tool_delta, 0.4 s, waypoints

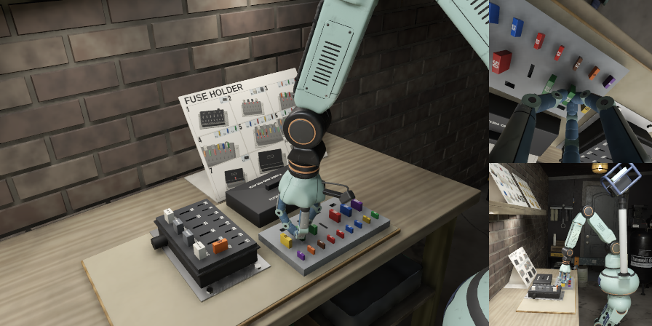R 82 501 679, -6 99 9, -83 0 -56, 3, tips 0 -13 146, 5 6 144, -5 6 144. Base. Camera 555, -3 44 90, 100 6 0

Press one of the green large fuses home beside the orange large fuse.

R499500491500500500527t500528481i472481472m528481472 B500500500
